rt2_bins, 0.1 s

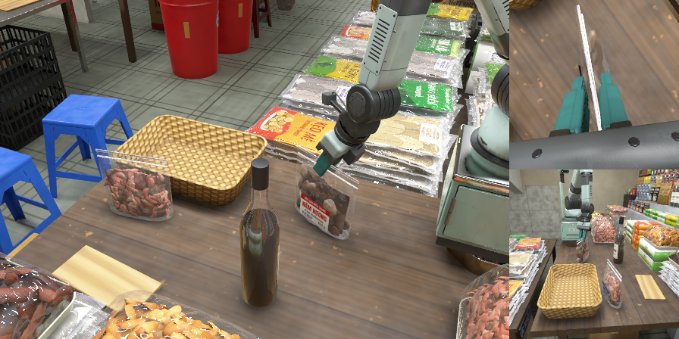R 66 -382 163, -20 -39 -90, -89 45 0, 17. Camera 874 -191 757, -74 -33 -59, -40 91 0

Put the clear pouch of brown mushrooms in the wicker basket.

0 128 128 140 128 128 128 255
